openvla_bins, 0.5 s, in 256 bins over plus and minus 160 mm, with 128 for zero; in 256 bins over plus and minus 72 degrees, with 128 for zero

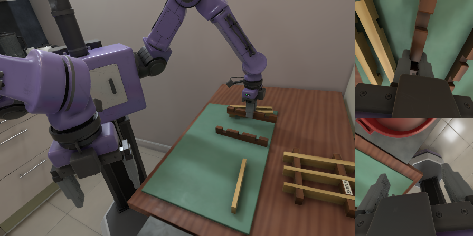R -130 131 369, 14 84 52, -95 27 -18, 94. L 308 -19 828, 14 84 52, -58 49 -65, 16. Base. Camera 520, -14 -85 -52

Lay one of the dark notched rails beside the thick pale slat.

128 128 128 128 128 128 255 131 150 141 128 128 128 0 128 128 128
